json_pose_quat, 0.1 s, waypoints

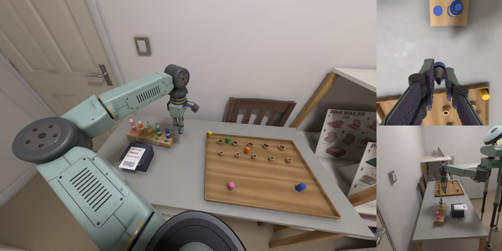R 670 106 168, 0 -1 -100, 98 -17 0, 14. Base. Camera 239 11 581, 73 10 -67, 13 -99 0
{"arm": {"position": [0.670, 0.106, 0.168], "rotation": [0.003, 0.766, 0.643, -0.005], "gripper": 0.014}, "base": [0.000, 0.000, 0.000]}

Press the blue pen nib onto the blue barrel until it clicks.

{"arm": {"position": [0.703, 0.169, 0.183], "rotation": [0.002, 0.783, 0.622, 0.000], "gripper": 0.008}}
